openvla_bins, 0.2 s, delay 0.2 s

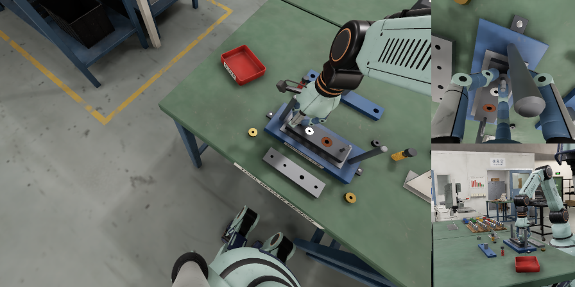R 244 -68 537, 0 37 93, 76 -60 24, 17, tips 0 -16 146, 14 8 146, -14 9 145. Base. Camera 534, 0 -36 -93

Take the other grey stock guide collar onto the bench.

128 123 114 128 128 128 3 128 128 128 128 128 128 128 128 128 128 128 128
